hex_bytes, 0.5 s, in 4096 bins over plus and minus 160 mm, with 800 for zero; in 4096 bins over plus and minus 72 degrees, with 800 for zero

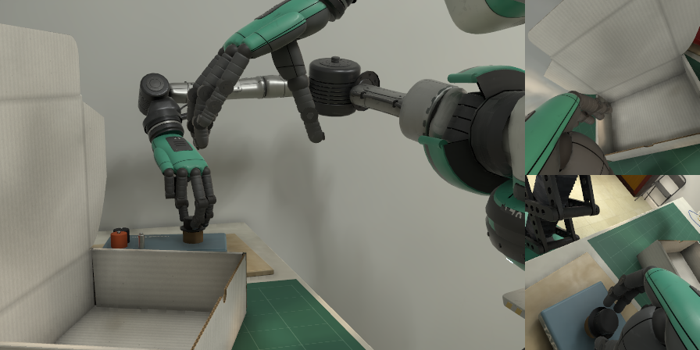R -117 219 989, 0 100 1, 56 1 -83, 37, tips 14 21 124, 24 72 125, 6 74 126, -10 42 58, -22 40 52. L -4 52 620, 1 100 0, 99 -1 16, 96, tips 15 12 123, 21 -106 124, 4 -106 125, -13 -107 122, -28 -104 102. Base. Camera 296, 0 15 99, 100 1 0

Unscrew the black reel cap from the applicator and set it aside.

8127F57F88027FCE3A9FA8008008008008008008008008008027FA83380D7F5835800800800800800800000800800800800800800800800800800800800800800800800800800
